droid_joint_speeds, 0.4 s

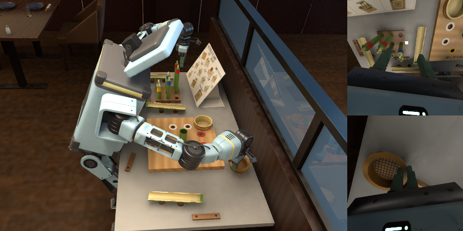R joints 98 29 -85 63 -100 82 -102, 618 -246 43, 0 0 -100, -69 -72 0, 11. L joints 127 72 -78 119 107 -109 36, 383 355 315, 0 -1 -100, -25 -97 1, 64. Torso joints 440. Base. Camera 169 -1192 1193, 9 76 -64, 100 -7 5

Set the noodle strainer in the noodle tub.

[0.10, 0.04, 0.03, 0.11, 0.04, 0.13, 0.06, 1.00, 0.00, 0.00, 0.00, 0.00, 0.00, 0.00, 0.00, 0.42, 0.000, 0.000, 0.000, 0.000]
